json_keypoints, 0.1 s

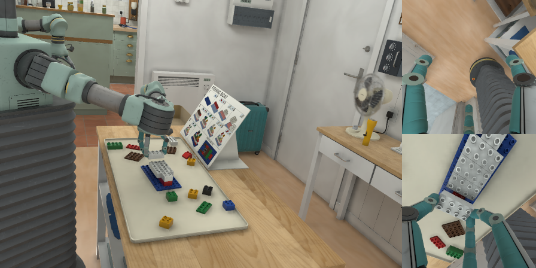R 378 -325 80, -1 0 -100, -93 37 1, 40, tips 0 -67 146, 5 7 146, -5 7 146. L 416 408 230, 0 0 -100, 71 -71 0, 142, tips 0 82 147, 71 -41 147, -71 -41 147. Base. Camera -472 -1247 648, 73 58 -35, 65 -75 12
{"right": {"points": [380.3, -325.7, 199.7, 406.1, -336.5, 79.3, 350.8, -314.3, 80.1], "thumb": [0.0, -66.6, 145.6], "index": [5.3, 6.6, 145.9], "middle": [-5.3, 6.5, 145.6]}, "left": {"points": [416.7, 408.3, 349.7, 473.6, 350.4, 229.8, 359.3, 465.3, 229.5], "thumb": [0.0, 82.0, 146.6], "index": [71.1, -41.0, 146.5], "middle": [-71.1, -41.0, 146.5]}, "base": [0.0, 0.0, 0.000]}

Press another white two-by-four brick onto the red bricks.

{"right": {"points": [381.3, -326.6, 187.6, 406.4, -337.0, 67.1, 352.6, -315.5, 68.0], "thumb": [0.0, -32.9, 143.8], "index": [-20.8, -13.4, 121.9], "middle": [19.7, -12.5, 121.7]}, "left": {"points": [416.9, 408.3, 349.6, 473.7, 350.3, 229.7, 359.4, 465.3, 229.5]}}
